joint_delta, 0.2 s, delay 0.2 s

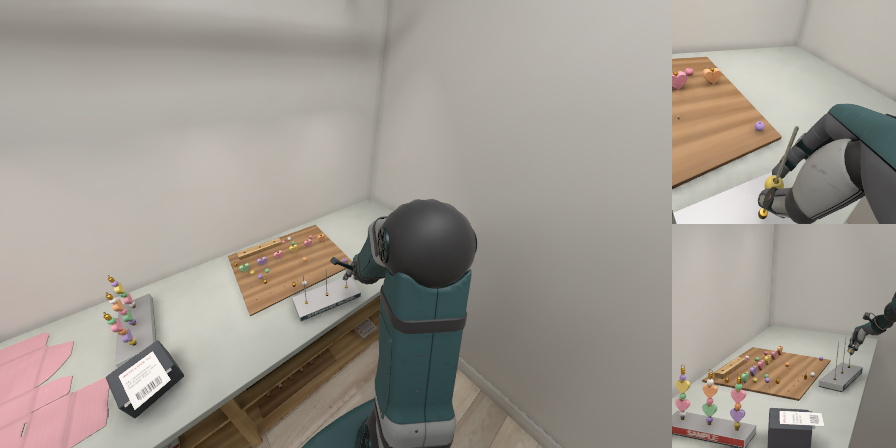R joints 22 11 137 -11 39, 511 -146 100, 34 27 -90, 61 -79 0, 6, tips 16 32 125, 15 60 126, 7 44 68. Torso joints 568. Base. Camera 20 135 717, 74 -35 -57, -43 -90 0

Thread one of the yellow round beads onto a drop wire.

R501581509408500494t501505499i500495499m500500500 B500500500
